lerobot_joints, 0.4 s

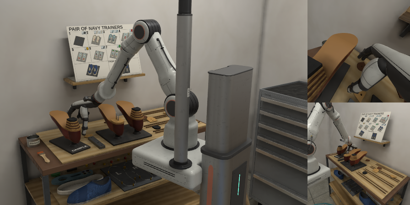R joints -2 26 118 132 18 -133, 692 107 64, 15 24 -96, 99 3 16, 123, tips 22 -4 177, 33 138 178, 9 143 178, -14 57 94, -31 55 85. Torso joints 530. Base. Camera -755 1098 717, 64 -72 -29, -75 -66 0
{"j1.pos": -2.4, "j2.pos": 26.5, "j3.pos": 117.8, "j4.pos": 131.7, "j5.pos": 17.8, "j6.pos": -133.0, "grip.pos": 90, "thumb_x.pos": 21.7, "thumb_y.pos": -3.6, "thumb_z.pos": 176.9, "index_x.pos": 33.3, "index_y.pos": 138.1, "index_z.pos": 178.4, "middle_x.pos": 8.9, "middle_y.pos": 142.5, "middle_z.pos": 178.2, "ring_x.pos": -14.3, "ring_y.pos": 56.7, "ring_z.pos": 93.8, "little_x.pos": -30.8, "little_y.pos": 54.9, "little_z.pos": 84.6, "t1.pos": 529.6, "forward.pos": 0.0, "left.pos": 0.0, "turn_left.pos": 0.0}

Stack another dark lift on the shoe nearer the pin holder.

{"j1.pos": 0.2, "j2.pos": 27.4, "j3.pos": 113.1, "j4.pos": 102.8, "j5.pos": 18.4, "j6.pos": -106.5, "grip.pos": 64, "thumb_x.pos": 21.2, "thumb_y.pos": 16.7, "thumb_z.pos": 176.7, "index_x.pos": 33.3, "index_y.pos": 120.2, "index_z.pos": 178.2, "middle_x.pos": 8.8, "middle_y.pos": 123.0, "middle_z.pos": 178.0, "ring_x.pos": -14.3, "ring_y.pos": 56.7, "ring_z.pos": 93.7, "little_x.pos": -30.7, "little_y.pos": 55.0, "little_z.pos": 84.5, "t1.pos": 529.6, "forward.pos": 0.0, "left.pos": -0.1, "turn_left.pos": 0.0}
